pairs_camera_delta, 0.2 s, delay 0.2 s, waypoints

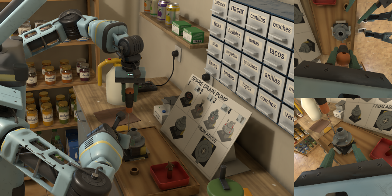R -84 157 1388, 28 16 95, 94 16 -30, 56. L -67 1 1448, -4 91 42, -100 -1 -9, 32. Base. Camera 877, 3 -91 -42

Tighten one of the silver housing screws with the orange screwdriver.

R: position x=+0 y=+0 z=+0 | L: position x=+0 y=+5 z=+3 rotation rx=+0.0 ry=-1.5 rz=-0.7 grip=-32 | base forward=+0 left=+0 turn_left=+0.0
